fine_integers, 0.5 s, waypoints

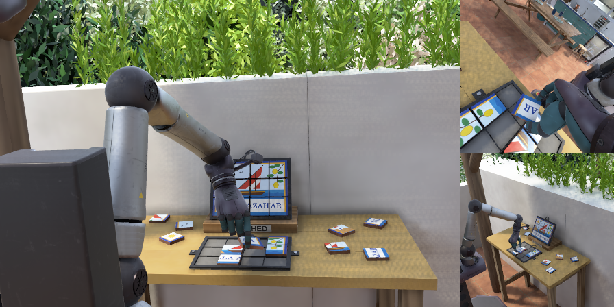R 392 -191 68, 8 -10 -99, -93 -37 -4, 33, tips 15 12 124, 14 75 125, 6 44 63, -10 42 56, -22 42 51. Base. Camera -634 -350 500, 96 17 -20, 16 -98 -6
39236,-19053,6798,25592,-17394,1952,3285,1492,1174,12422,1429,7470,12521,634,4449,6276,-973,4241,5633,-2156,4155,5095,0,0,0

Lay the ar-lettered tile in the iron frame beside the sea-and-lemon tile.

39554,-24676,5398,21845,-21131,-218,1796,1604,3477,12033,1716,5339,12026,635,4451,6267,-989,4174,5642,-2075,4081,5171,49,6,-5
